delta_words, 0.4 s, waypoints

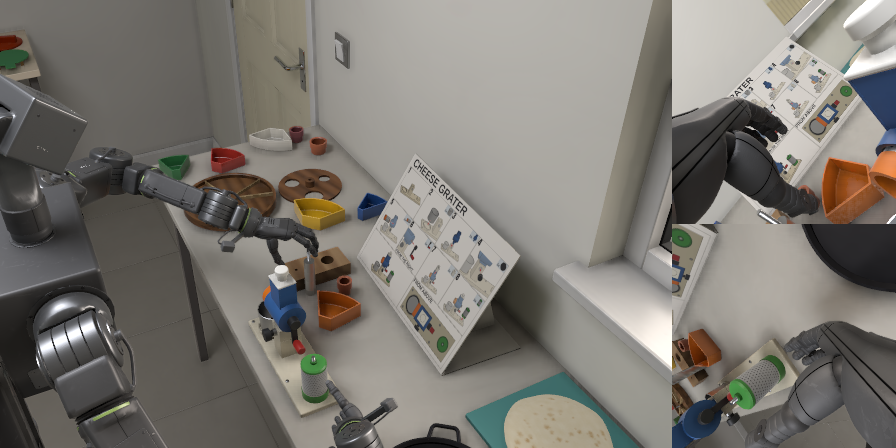R -14 1031 872, -44 1 90, 31 94 14, 81, tips 12 -10 103, 18 90 104, 3 90 105, -10 90 102, -23 85 87. L -103 970 1216, 42 91 -1, -91 42 2, 68, tips 13 1 105, 18 -80 106, 3 -80 105, -11 -80 102, -23 -78 91. Base. Camera 1151, -1 59 81, 100 2 0

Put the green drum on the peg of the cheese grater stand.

done
